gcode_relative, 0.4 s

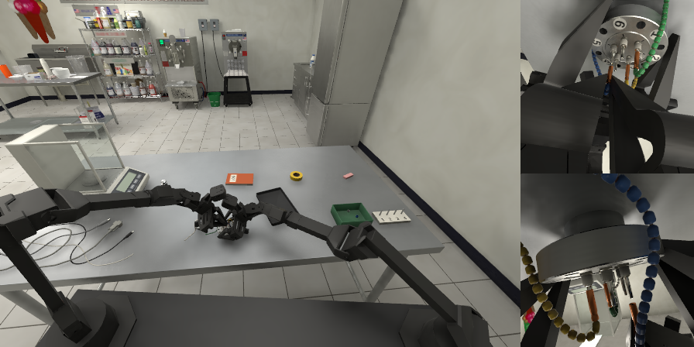R 397 176 23, 0 80 -59, -100 1 2, 64. L 385 154 73, 17 -61 -77, 97 25 1, 3. Camera -119 4 663, 81 3 -58, 4 -100 0

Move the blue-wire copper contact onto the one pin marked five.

T1 G91 G1 X0.0 Y0.0 Z0.0 A0.0 B0.0 C0.0 S58.0
T2 G91 G1 X-1.0 Y0.4 Z-3.0 A0.0 B0.0 C0.0 S0.0
